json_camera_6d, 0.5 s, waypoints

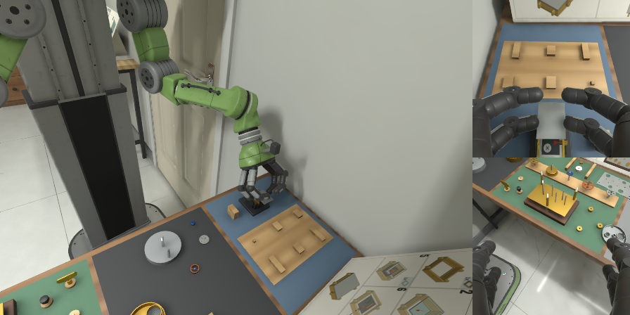R -602 135 344, 53 80 28, -34 51 -79, 126, tips 18 -74 147, 18 74 147, -18 74 147, -18 -74 147. L 85 105 631, 30 95 5, -81 28 -52, 18, tips 18 18 129, 18 -16 129, -18 -21 131, -18 22 131. Base. Camera 527, 12 -78 -61
{"right": {"position": [-0.602, 0.135, 0.344], "rotation": [0.778, -0.322, -0.539, -0.340, 0.506, -0.793], "gripper": 0.126, "thumb": [0.018, -0.074, 0.147], "index": [0.018, 0.074, 0.147], "middle": [-0.018, 0.074, 0.147], "ring": [-0.018, -0.074, 0.147]}, "left": {"position": [0.085, 0.105, 0.631], "rotation": [0.511, -0.115, -0.852, -0.806, 0.282, -0.521], "gripper": 0.018, "thumb": [0.018, 0.018, 0.129], "index": [0.018, -0.016, 0.129], "middle": [-0.018, -0.021, 0.131], "ring": [-0.018, 0.022, 0.131]}, "base": [0.000, 0.000, 0.000]}

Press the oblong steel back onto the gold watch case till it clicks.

{"right": {"position": [-0.602, 0.135, 0.344], "rotation": [0.778, -0.321, -0.540, -0.341, 0.506, -0.792], "gripper": 0.126, "thumb": [0.018, -0.074, 0.147], "index": [0.018, 0.074, 0.147], "middle": [-0.018, 0.074, 0.147], "ring": [-0.018, -0.074, 0.147]}, "left": {"position": [0.069, 0.096, 0.652], "rotation": [0.511, -0.113, -0.852, -0.806, 0.281, -0.521], "gripper": 0.018, "thumb": [0.018, 0.018, 0.129], "index": [0.018, -0.016, 0.129], "middle": [-0.018, -0.016, 0.129], "ring": [-0.018, 0.018, 0.129]}, "base": [0.000, 0.000, 0.000]}
